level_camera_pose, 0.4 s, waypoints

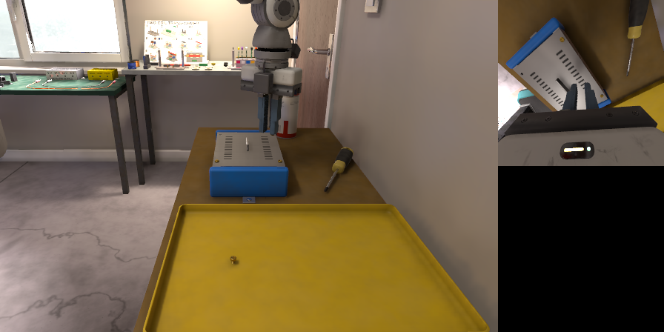R 44 224 688, -1 100 -1, 88 1 -47, 13. Camera 332, 1 41 91, 100 -2 0
R511556422499600499588501453013

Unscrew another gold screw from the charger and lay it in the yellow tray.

R515560443499600499564500423013
